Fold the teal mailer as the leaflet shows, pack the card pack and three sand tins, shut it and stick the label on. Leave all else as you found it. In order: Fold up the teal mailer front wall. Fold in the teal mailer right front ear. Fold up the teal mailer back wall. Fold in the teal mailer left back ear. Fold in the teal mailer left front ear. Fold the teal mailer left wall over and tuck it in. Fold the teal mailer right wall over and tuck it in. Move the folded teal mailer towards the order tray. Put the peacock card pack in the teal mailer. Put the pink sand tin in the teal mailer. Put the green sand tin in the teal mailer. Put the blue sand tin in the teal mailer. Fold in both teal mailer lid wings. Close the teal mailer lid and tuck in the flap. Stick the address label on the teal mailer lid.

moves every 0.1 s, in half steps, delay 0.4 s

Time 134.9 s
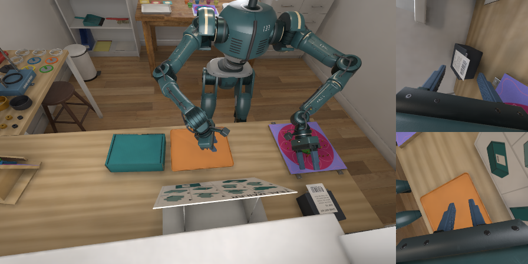C554 R528661350543590505488511401030e471622414 L627665328512544411494590544070e668604421

L520536478
L518534478
L510520477
L506506476
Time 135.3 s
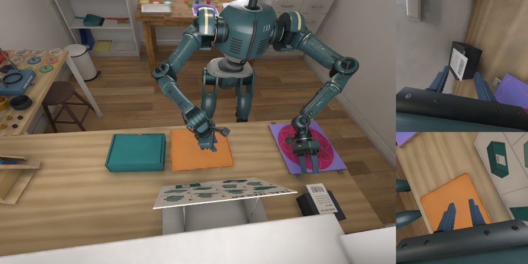C554 R528661350543590505488511401030e471622414 L630671324512544411494590544046e666609421

L503500476
L503500476
L503500476
L502500477
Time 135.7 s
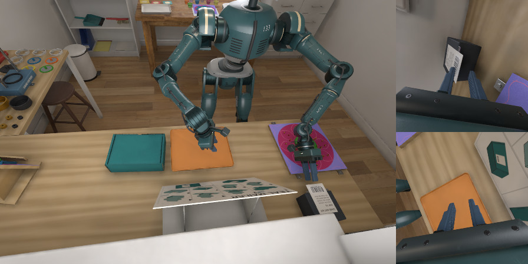C554 R528661350543590505488511401030e471622414 L633677319512544411494590544030e663613419

L502500486e488496495
Le496494499
hold
hold
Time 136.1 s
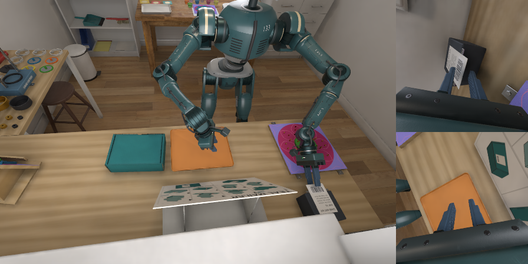C554 R528661351543590505488511401030e471622414 L634677314512544411494590544030e660614418

R500500500500500500470 L500502500500500500470
hold
hold
hold
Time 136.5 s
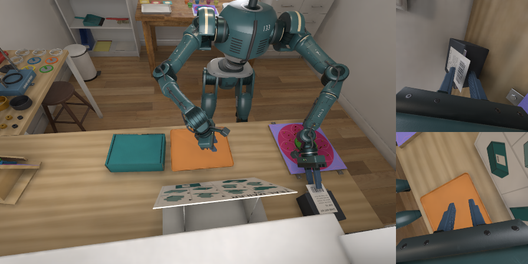C554 R528661351543590505488511401030e471622414 L634677313511544411494590544030e659613417

hold
hold
L500520503
L500516503504500501500
